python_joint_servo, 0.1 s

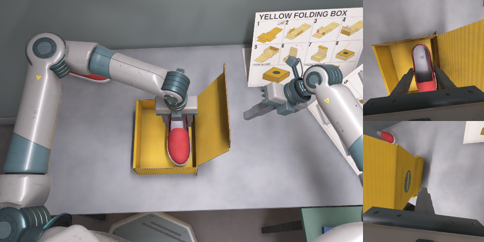R joints 103 44 -98 89 -50 80 19, 608 -170 227, -21 50 -84, 33 -77 -54, 0. L joints 101 23 -101 108 97 -80 107, 543 45 115, 0 0 -100, 39 -92 0, 67. Torso joints 647. Base. Camera 200 -139 1080, 34 17 -93, 39 -92 -3
right.servo_j([1.802, 0.760, -1.706, 1.553, -0.877, 1.389, 0.337])
right.gripper.move(0.000)
left.servo_j([1.755, 0.393, -1.770, 1.892, 1.690, -1.394, 1.876])
left.gripper.move(0.067)
torso.move(0.647)
base.move(0.000, 0.000, 0.000)

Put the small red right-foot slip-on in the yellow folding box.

right.servo_j([1.803, 0.761, -1.706, 1.554, -0.877, 1.389, 0.338])
left.servo_j([1.698, 0.386, -1.810, 1.895, 1.620, -1.353, 1.893])
left.gripper.move(0.058)
